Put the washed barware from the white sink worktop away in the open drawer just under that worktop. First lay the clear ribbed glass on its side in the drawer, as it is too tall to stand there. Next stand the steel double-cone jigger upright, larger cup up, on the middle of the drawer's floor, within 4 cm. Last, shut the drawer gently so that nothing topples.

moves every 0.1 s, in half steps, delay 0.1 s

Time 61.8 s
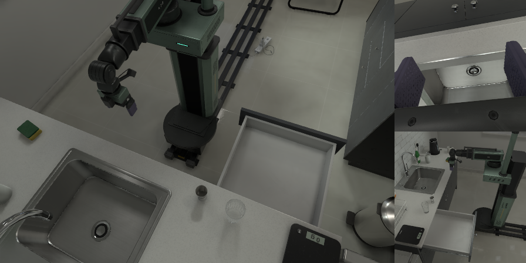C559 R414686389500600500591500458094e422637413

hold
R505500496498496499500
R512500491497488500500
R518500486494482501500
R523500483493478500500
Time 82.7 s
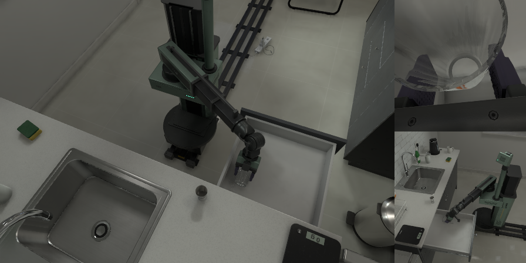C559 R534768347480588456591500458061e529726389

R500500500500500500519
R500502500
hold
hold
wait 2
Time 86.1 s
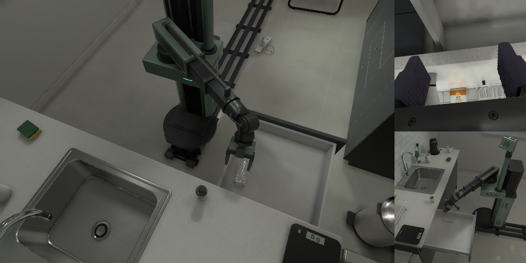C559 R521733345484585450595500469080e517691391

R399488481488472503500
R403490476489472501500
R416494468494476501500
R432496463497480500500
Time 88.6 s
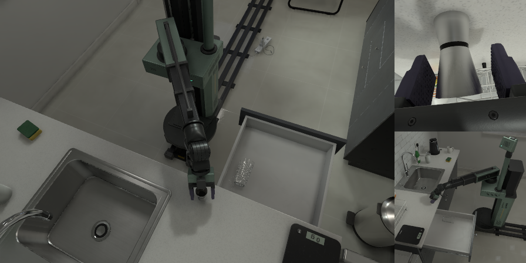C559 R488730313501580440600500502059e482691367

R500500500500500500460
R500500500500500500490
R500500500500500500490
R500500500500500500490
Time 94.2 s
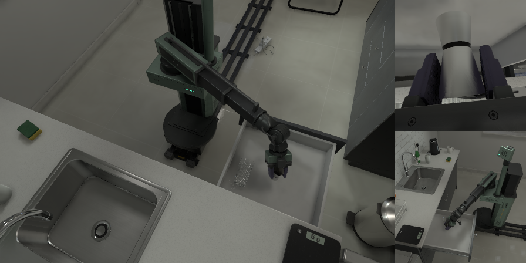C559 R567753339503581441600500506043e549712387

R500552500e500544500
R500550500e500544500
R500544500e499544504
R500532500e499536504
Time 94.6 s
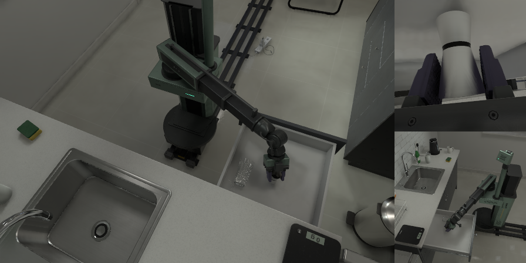C559 R567762339503580441600500506043e549722387

R500518500e499520504
hold
hold
hold
hold
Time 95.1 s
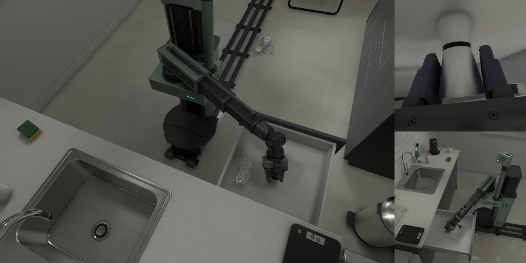C559 R567766339503580440600500506043e549727388

hold
hold
hold
hold
R500500500500500500529
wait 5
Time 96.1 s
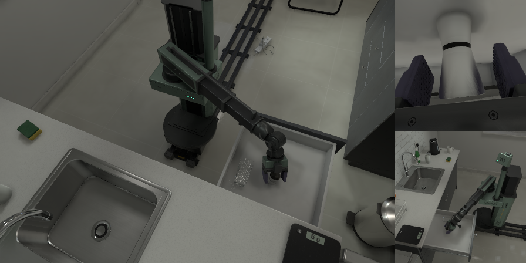C559 R567766339503580440600500506072e549727388

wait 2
R500498500
R500488500e500488500
R500472500e500472500
R500456500e499460502
R500446500e499456504
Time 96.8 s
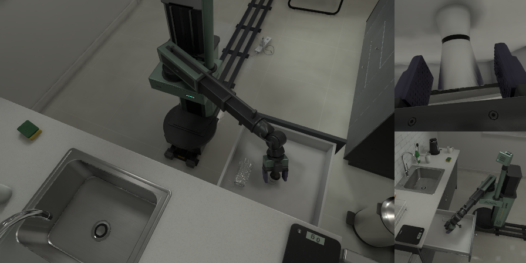C559 R567763339503580440600500506072e549724388

R500444500e499456504
R500446500e500456503
R500446500e500456503
R500452500e500456500
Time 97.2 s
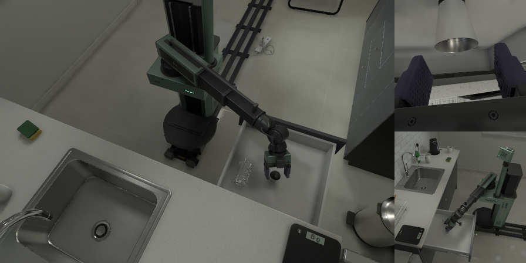C559 R567752339503579438600500506072e549714388

R500464500e501460496
hold
hold
hold
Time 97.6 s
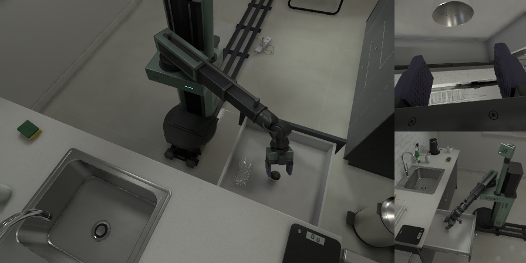C559 R567745339503580440600500506072e549706388

R506498515498502499500
R512496530497506500500
R521496549497510500500
R530494563496512499500
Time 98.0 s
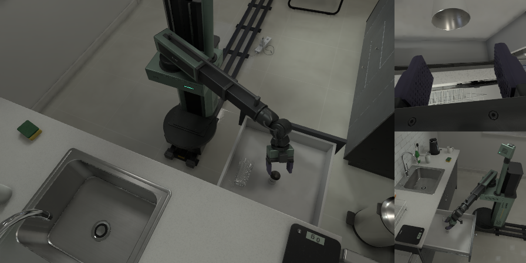C559 R568745342502579439600500503072e550706391

R534492577494516501500
R537492584494518501500
R539492588494518501500
R539492590494518501500
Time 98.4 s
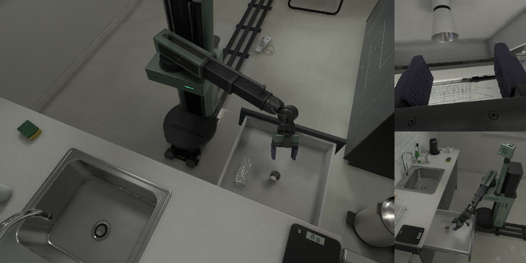C559 R575744358495576436600500492072e559706407

R540494589493518502500
R539492588493518502500
R539492588494516501500
R539492588494516501500
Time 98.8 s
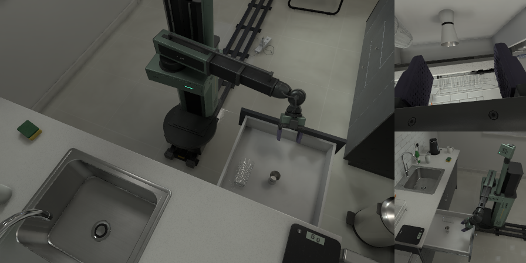C559 R584742378485573433598500478072e570706425

R539492590493518502500
R539494588493518502500
R534494577496516502500
R529494565496514502500
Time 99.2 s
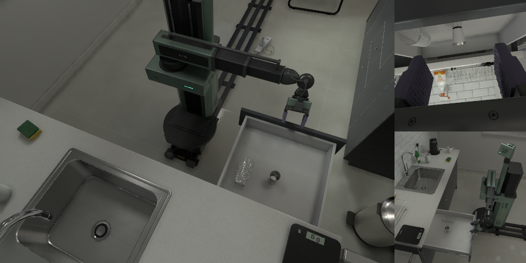C559 R592740398475569432594500466072e581706442

R522496547496510502500
R514500531499506502500
R506500515
hold
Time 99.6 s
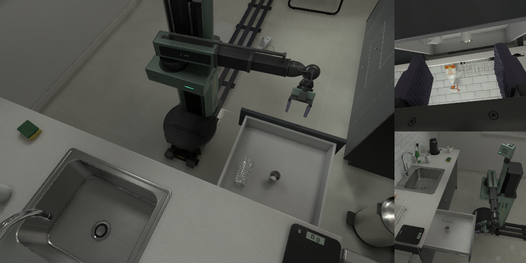C559 R597739409469567432591500458072e589707451

R500500500500500500500
hold
hold
R500508500e500508500
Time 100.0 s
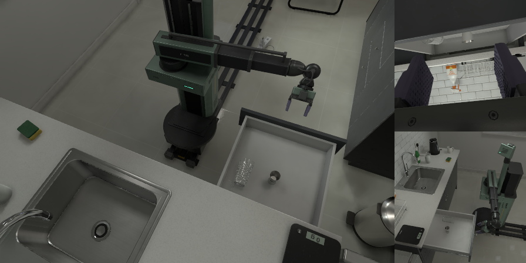C559 R597739410469567433591500458072e589706451

R500522500e500522500
R500536500e500536500
R500548500e500542497
R500556500e498544496
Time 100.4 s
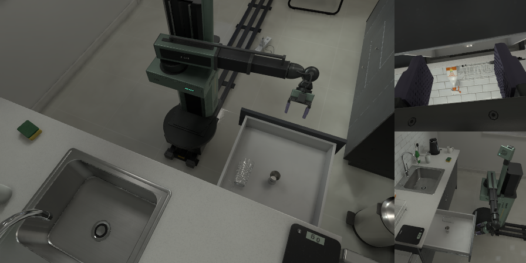C559 R597744410469567433591500458072e589711451

R501556498e498544496
R500552500e500544497
R500552500e500544500
R500552500e500542500
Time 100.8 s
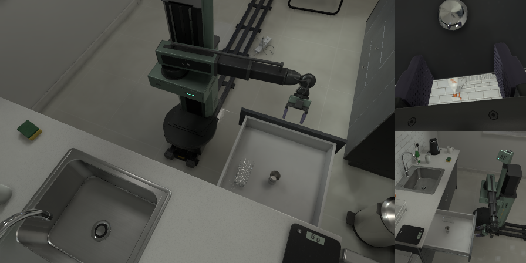C559 R597755410469568434591500458072e589721451

R500552500e500544500
R500550500e500544500
R500550500e500544500
R500542500e500544503
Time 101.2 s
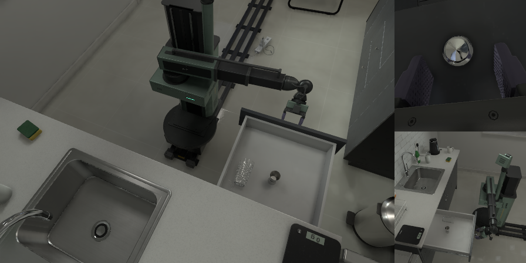C559 R597765410469568433591500458072e589731451

R500530500e502534504
hold
hold
hold
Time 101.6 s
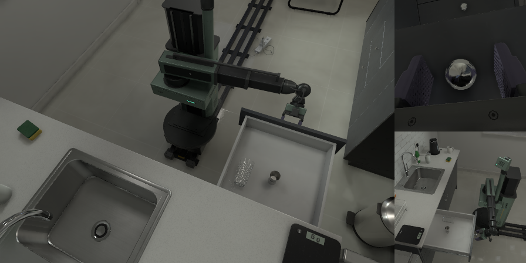C559 R597770409469567432591500458072e589738451

hold
hold
R500500500500500500460
R500500500500500500460
R500500500500500500460
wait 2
R500500500500500500460
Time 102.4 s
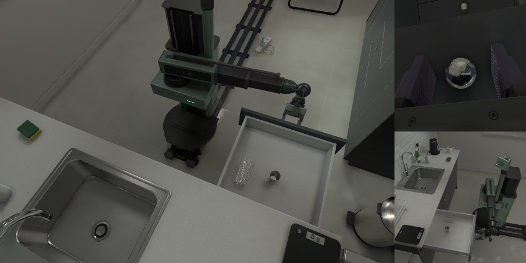C559 R597770410469567432591500458058e589737451

R500500500500500500460
R503500500500500500466
hold
hold
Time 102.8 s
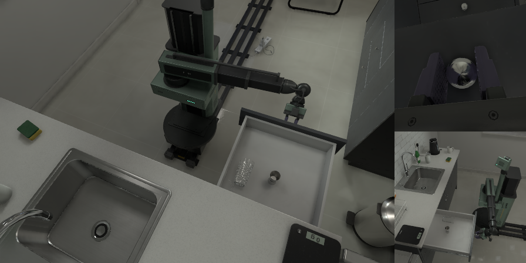C559 R597770410469567433591500458034e589737451

R499500492
R493500480
R485500463
R477500447
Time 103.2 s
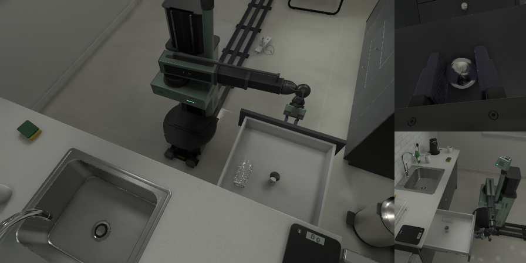C559 R596770408469567433591500458034e588737450

R471500432
R465500420
R461500410
R457500402
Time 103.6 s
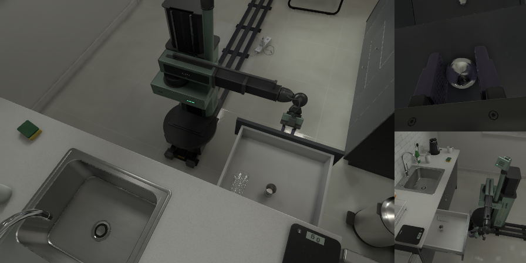C559 R589770393469567433591500458034e583737439

R457500399
R457500399
R455500400
R457500399
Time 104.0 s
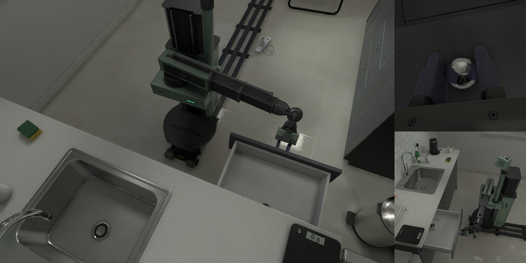C559 R580770372469567433591500459034e575737421

R455500398
R455500398
R455500400
R455500400
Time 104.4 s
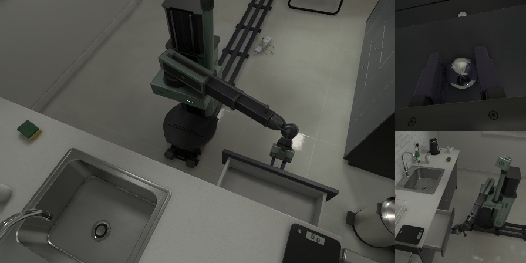C559 R570770350470567432591500459034e567737402

R455500398
R457500399
R457500402
R458500407
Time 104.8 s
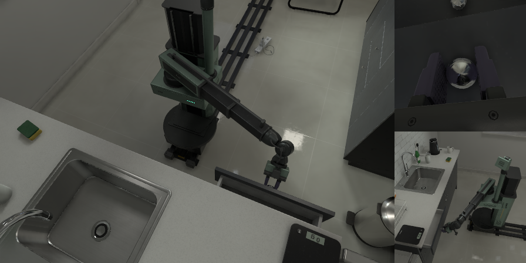C559 R560770329470567432591500459034e559737383

R463500416
R469500428
R474500442
R480500454
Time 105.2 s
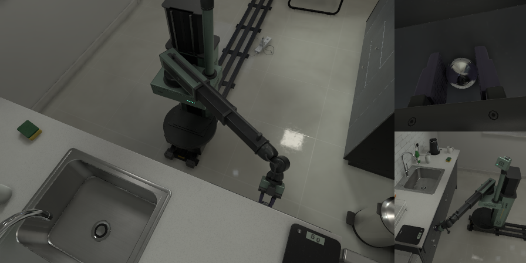C559 R552770312470567432591500459034e553737367

R486500466
R491500476
R492500481
R493500482
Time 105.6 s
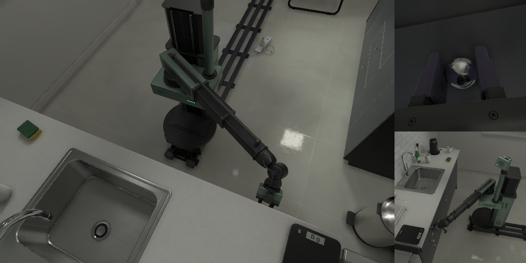C559 R549770306470567432591500459034e550737360

R493500482
R495500486
R498500493
hold
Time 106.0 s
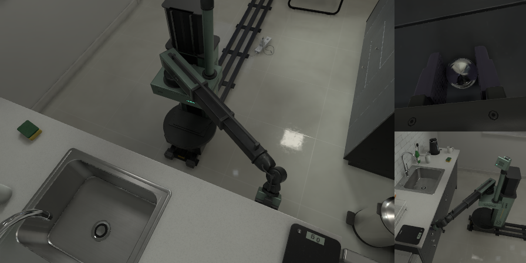C559 R547770302469567432591500459034e549737356

hold
R500500500500500500500
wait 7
R500500500500500500521
hold
hold
hold
hold
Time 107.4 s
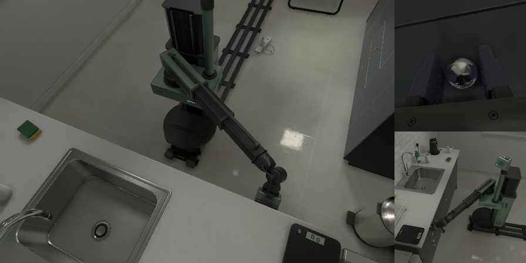C559 R547770302469567432591500459049e549737356

hold
R502500504500500500539
R509500517
R518500536
